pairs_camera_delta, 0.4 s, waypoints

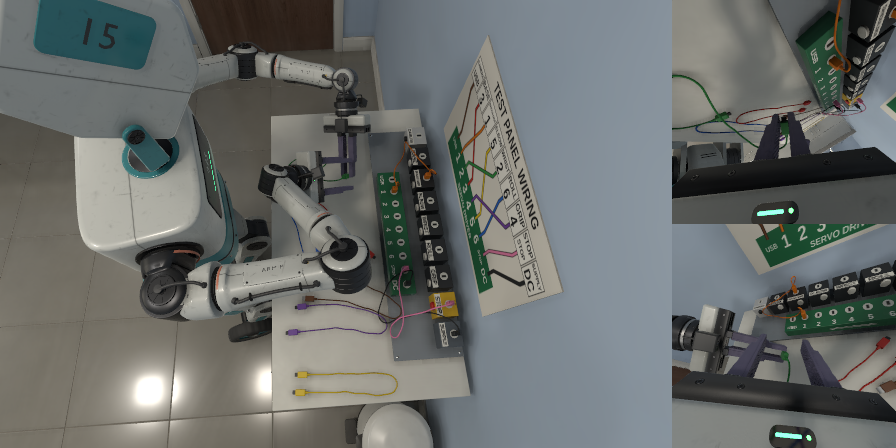R 31 -139 1018, 68 -16 72, 6 99 16, 64. L 36 -154 1087, 4 93 35, 89 13 -44, 15. Base. Camera 1069, 1 -36 -93

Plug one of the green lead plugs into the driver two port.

R: position x=-1 y=+1 z=-1 rotation rx=-0.2 ry=-0.1 rz=+0.0 grip=-1 | L: position x=+24 y=-4 z=-9 rotation rx=-11.4 ry=-25.0 rz=-8.0 grip=-15 | base forward=+0 left=+0 turn_left=+0.0
